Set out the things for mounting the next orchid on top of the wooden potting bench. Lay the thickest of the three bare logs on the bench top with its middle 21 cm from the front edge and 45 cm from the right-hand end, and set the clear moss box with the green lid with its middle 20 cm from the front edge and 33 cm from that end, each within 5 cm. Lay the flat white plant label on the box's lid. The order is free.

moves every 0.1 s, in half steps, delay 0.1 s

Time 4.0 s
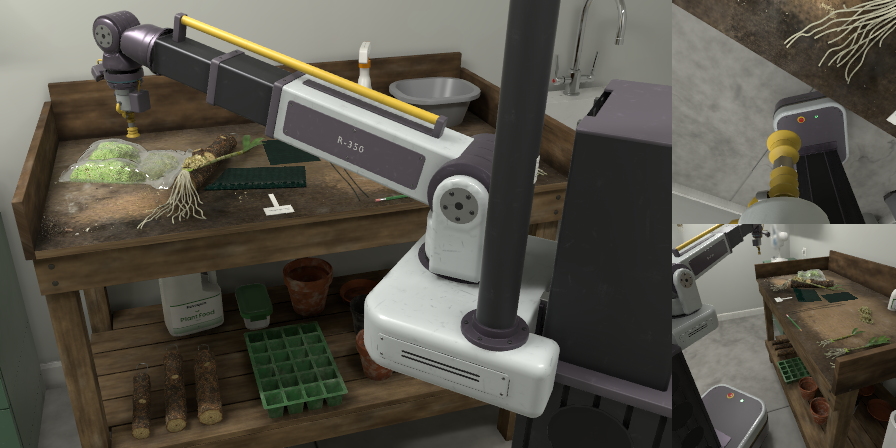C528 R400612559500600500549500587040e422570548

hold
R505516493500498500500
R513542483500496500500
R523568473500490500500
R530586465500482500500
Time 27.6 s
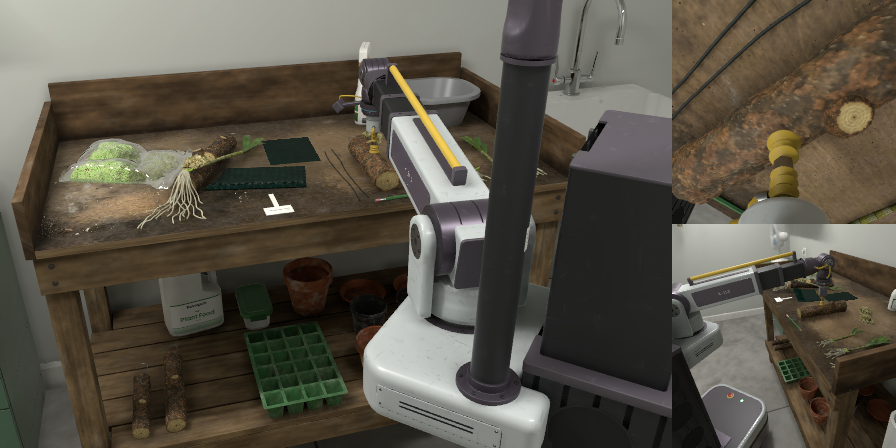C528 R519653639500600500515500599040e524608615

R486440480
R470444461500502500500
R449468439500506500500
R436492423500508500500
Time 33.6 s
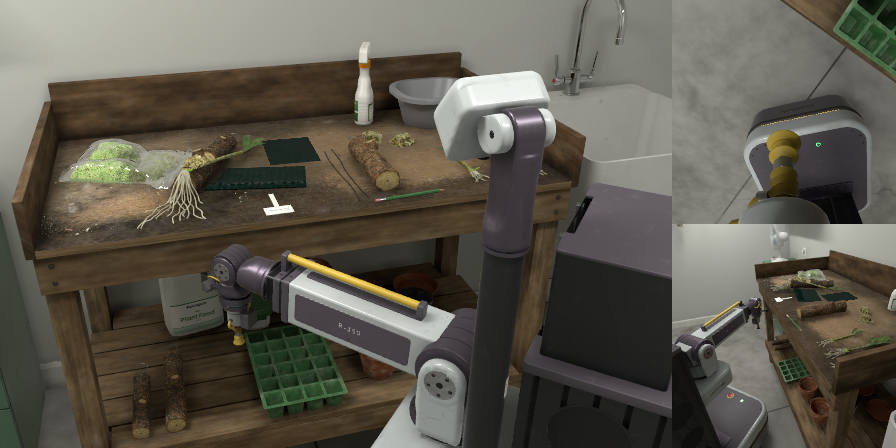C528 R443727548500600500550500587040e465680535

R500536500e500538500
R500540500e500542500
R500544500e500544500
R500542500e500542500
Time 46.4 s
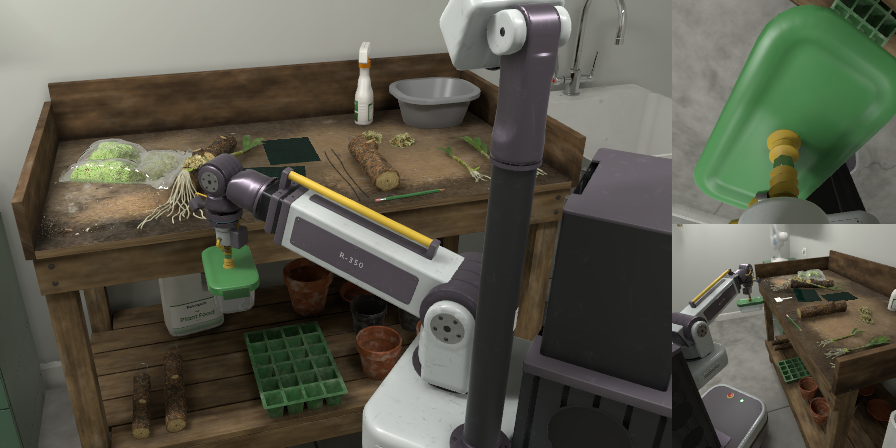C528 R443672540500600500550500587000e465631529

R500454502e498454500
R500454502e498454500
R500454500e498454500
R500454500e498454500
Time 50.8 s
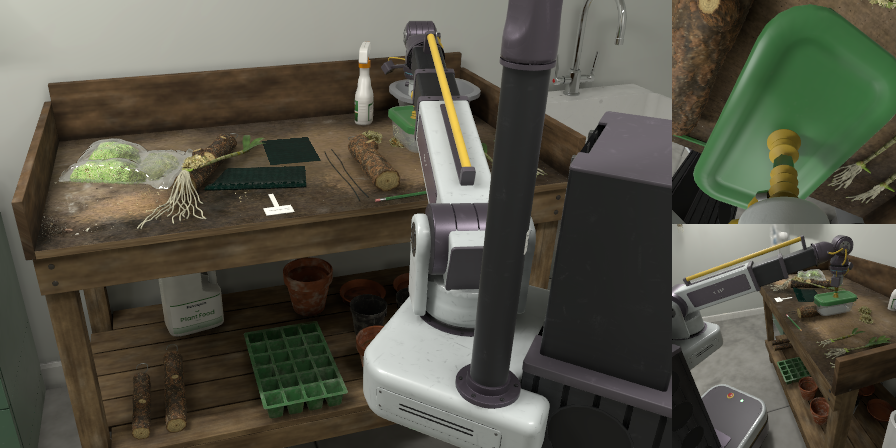C528 R546636648499600500550501587000e545592623

R518566509
R507546503
R500530500
R498520500
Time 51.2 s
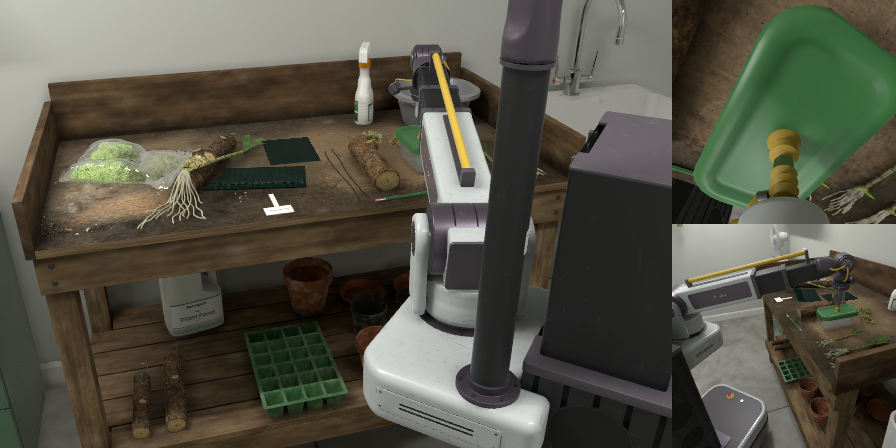C528 R549649650500600500550500587000e549604625

R500508500
hold
hold
R500502500500500500530
hold
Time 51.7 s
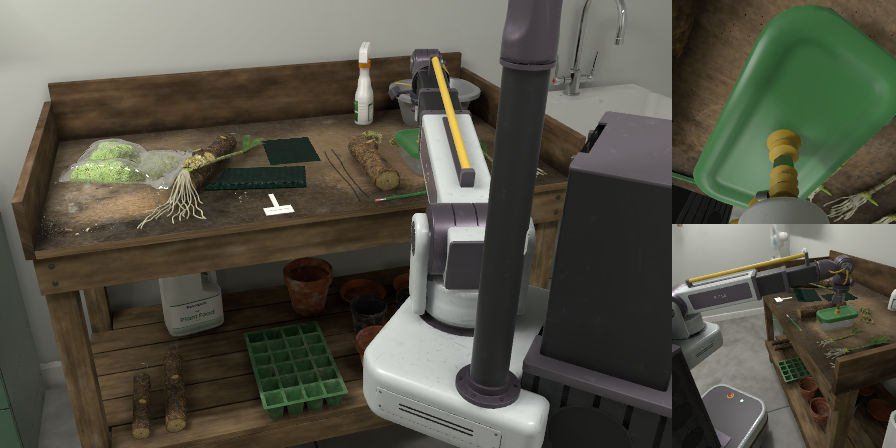C528 R549650650500600500550500587000e549606625

hold
hold
hold
hold
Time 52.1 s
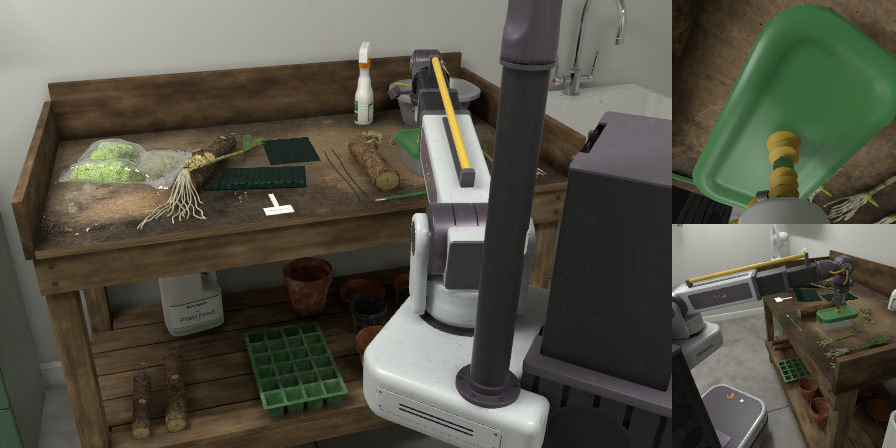C528 R549650650500600500550500587040e549606625

R500486500
R500462500
R490446492
R471444479
R447456462
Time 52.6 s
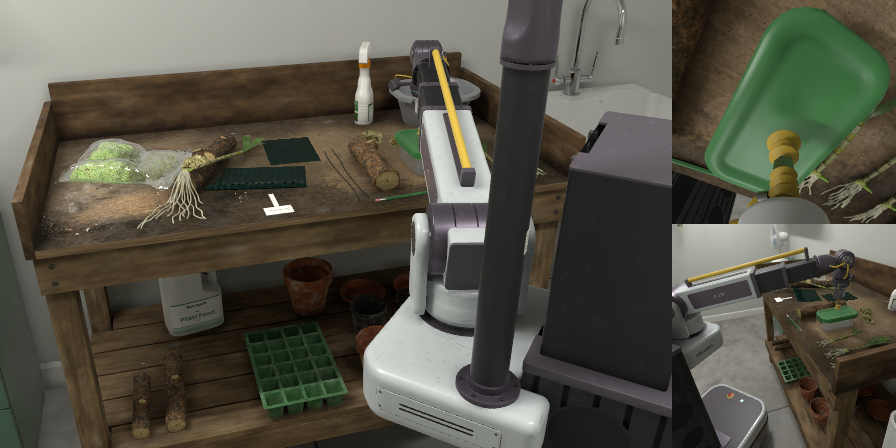C528 R549644649500600500550500587040e549601625

R428478447
R418496437
R414508436
R414514436
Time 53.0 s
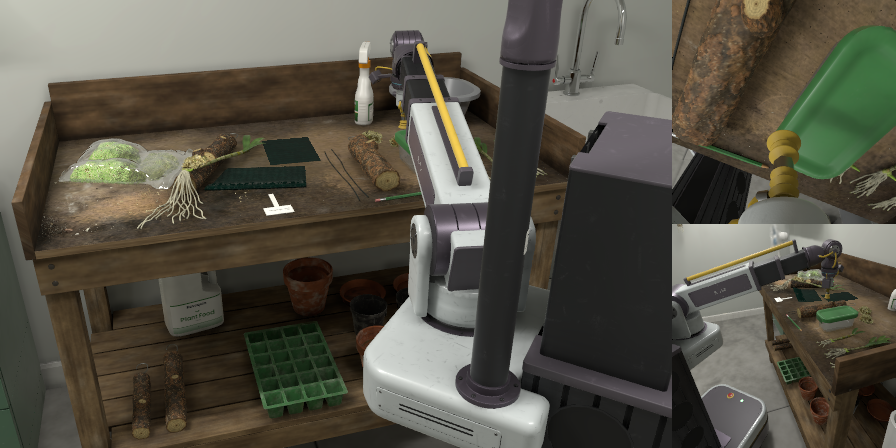C528 R534638639500600500550500587040e537596614

R414518436
R416520437
R414520438
R416520437
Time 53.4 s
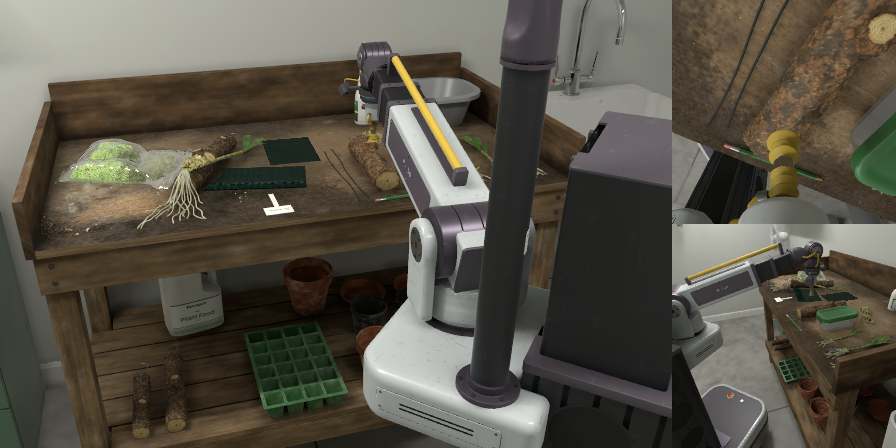C528 R516641625500600500550500587040e521599601

R416522435
R416522437
R416520437
R416520437
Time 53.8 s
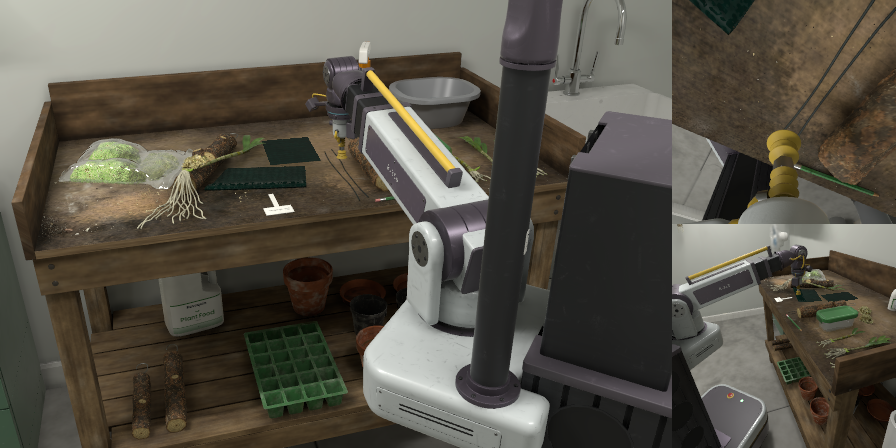C528 R497646611500600500550500587040e506604588

R416522435
R414522436
R414522438
R423520444
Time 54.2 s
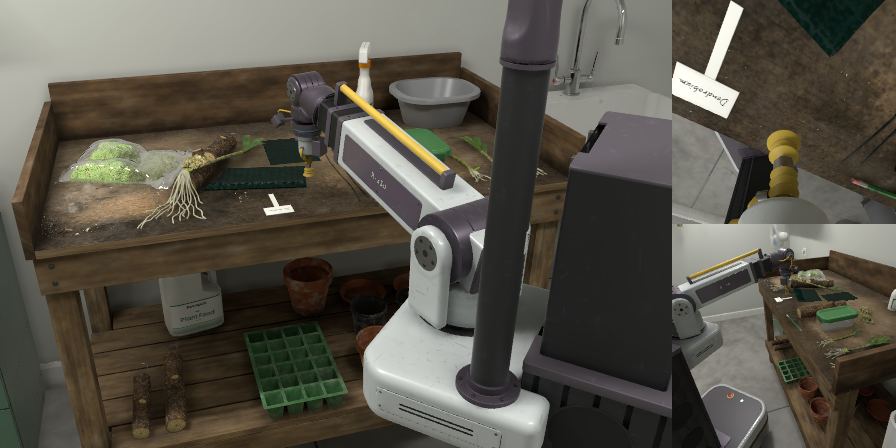C528 R479651597500600500550500587040e492608576

R438516453
R459510469
R483504485
hold
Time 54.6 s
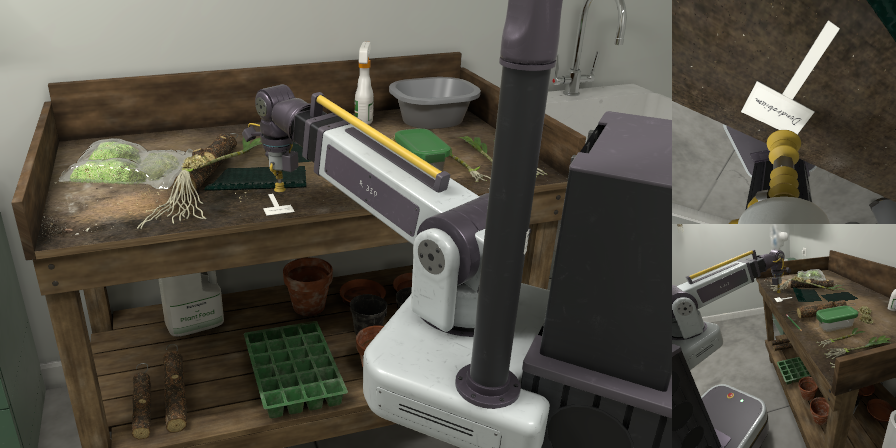C528 R465654587500600500549500587040e481611568

R500500500
hold
R500512502500500500460
R500532502
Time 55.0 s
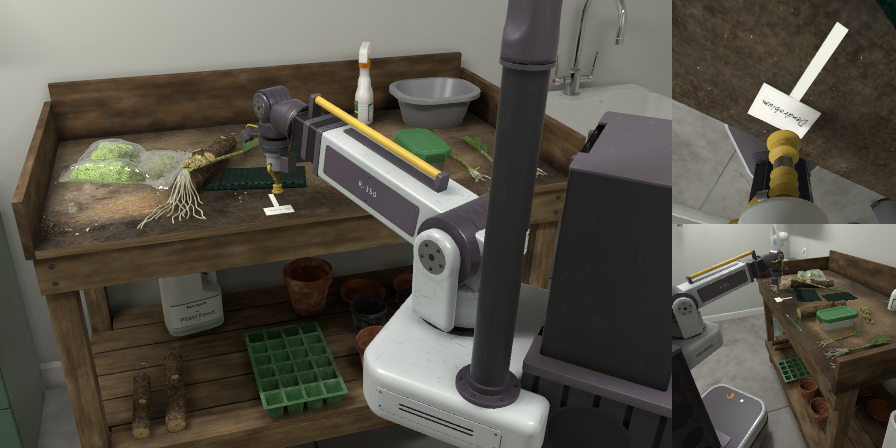C528 R464655586500600500550500587040e480611568

R500544502
R500546500
R500538500
R500528500
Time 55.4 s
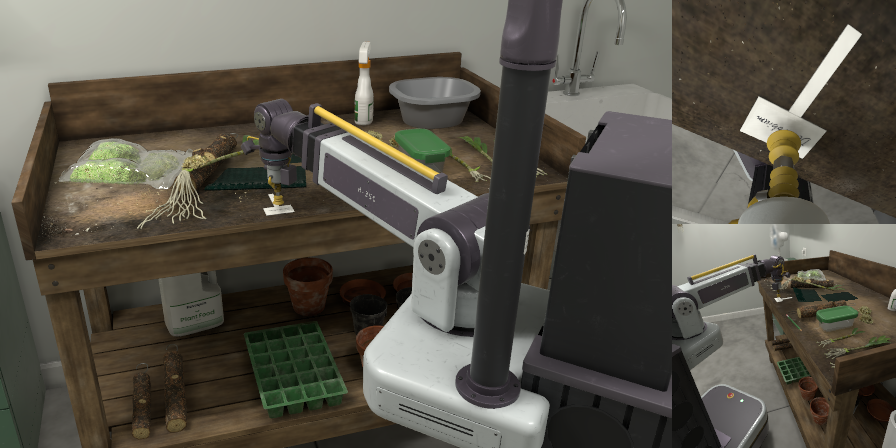C528 R465663587500600500550500587000e481617568

R500516500
hold
hold
R500490500
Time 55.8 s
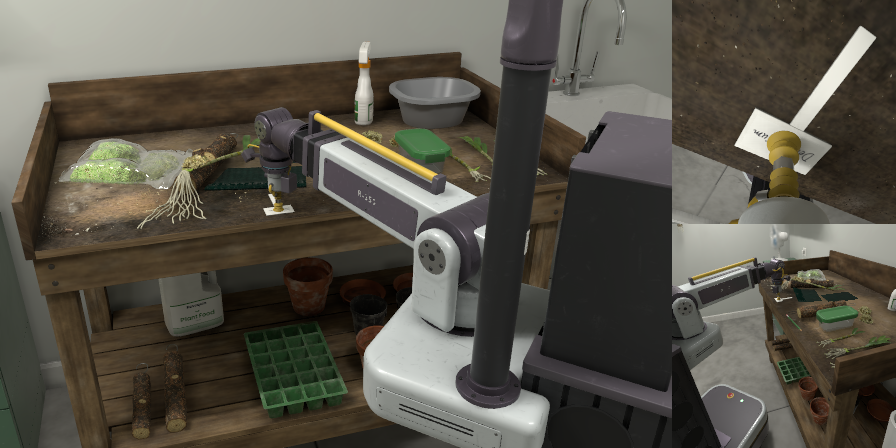C528 R465666587500600500550500587000e481620568

R500474500
R500464500
R500464500
R500476500
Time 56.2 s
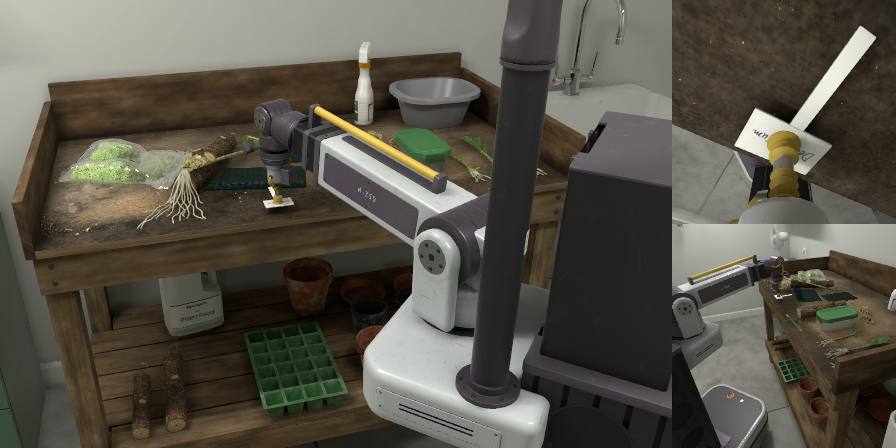C528 R464661587500600500550500587000e481616568

hold
hold
hold
R516494511
R537486523
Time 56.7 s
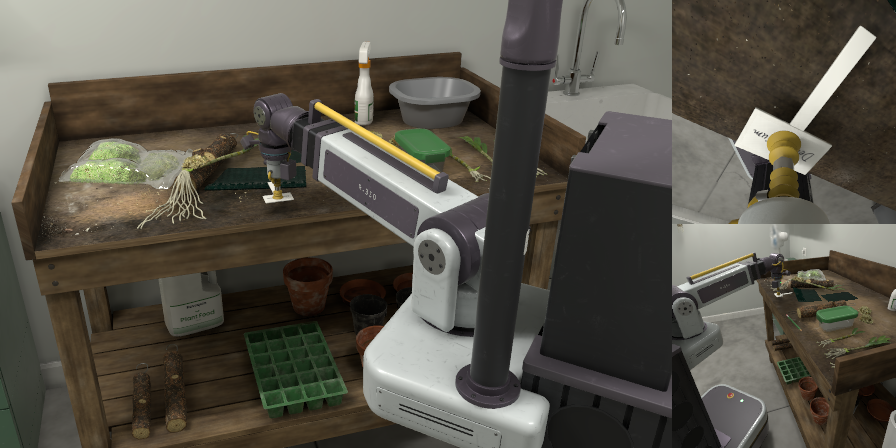C528 R465659587500600500550500587000e480614568

R560478537
R575474546
R582470553
R587468556
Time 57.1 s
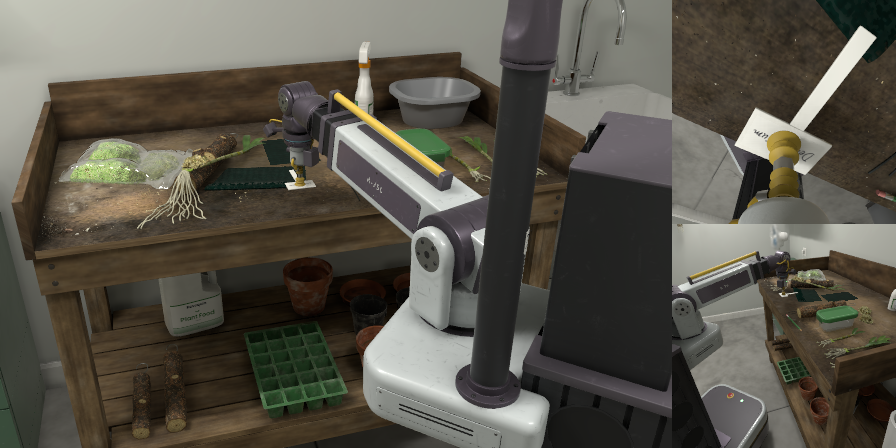C528 R479653595499600500550500587000e490611574

R589468556
R589470556
R589470556
R589472556
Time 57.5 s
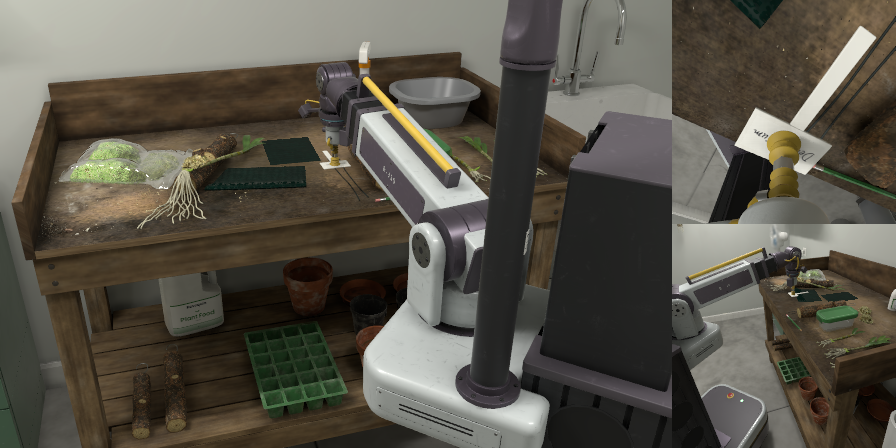C528 R498647608499600500550501587000e506605584

R589474556
R589476558500502498500
R589478558
R591482557
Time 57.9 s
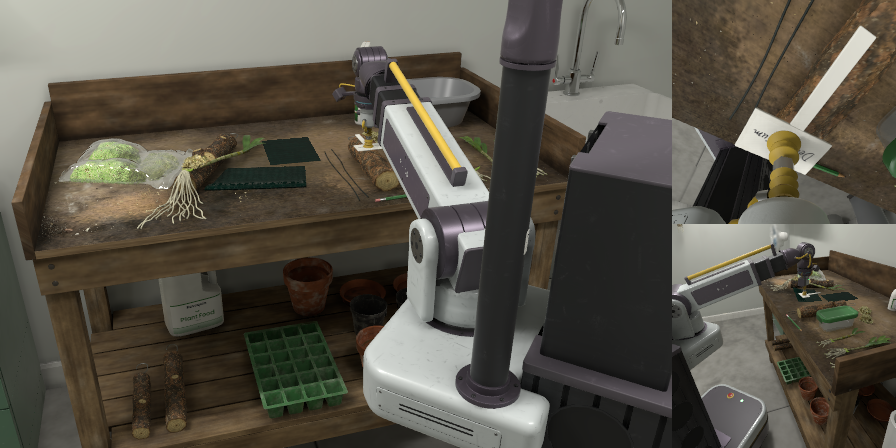C528 R517641620500600500550500586000e521600595

R593484557
R591488557
R589496558
R587506556
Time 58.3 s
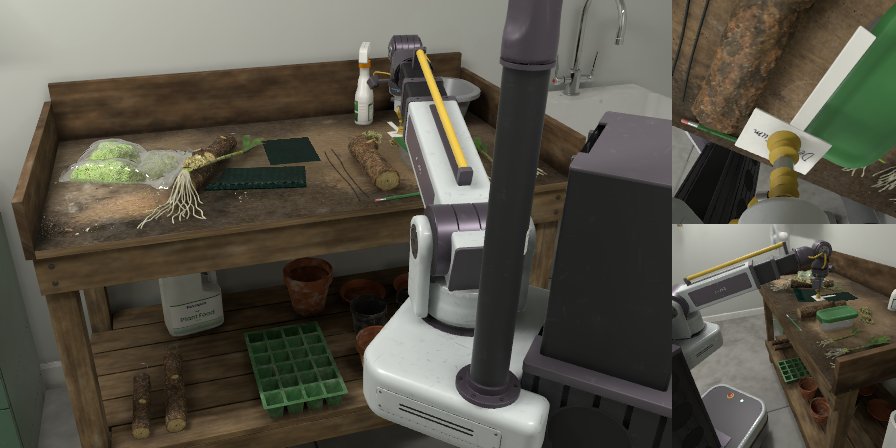C528 R537638632500600500550501586000e537597607

R575522546
R553538532
R528544517
R507542505
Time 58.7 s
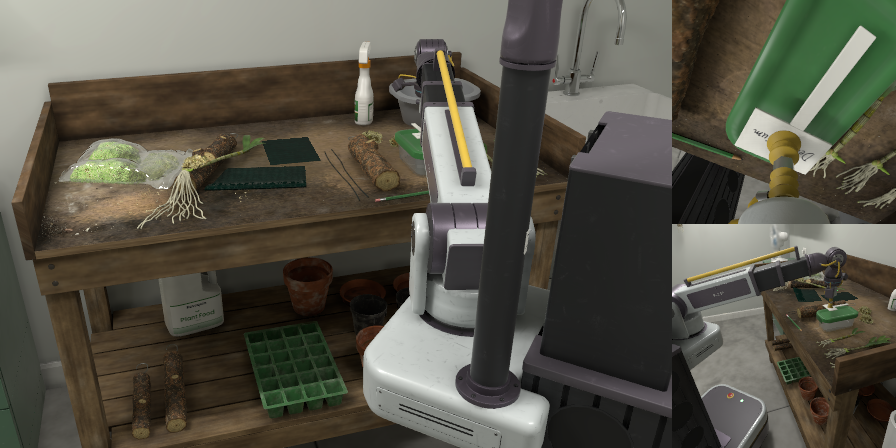C528 R552644641500600499550500586000e550600617

R498532500
R498520500
R500510500
hold
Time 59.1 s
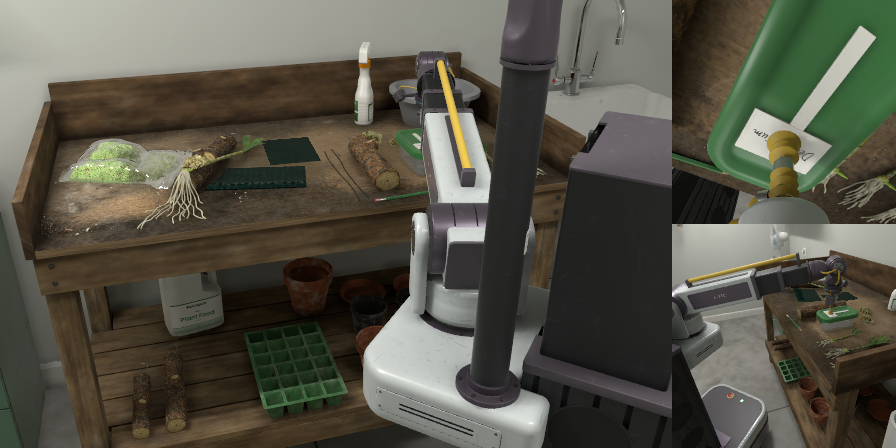C528 R552650642500600500550500586000e551606617

hold
R500502500500502500530
hold
R500502500500500500500
hold
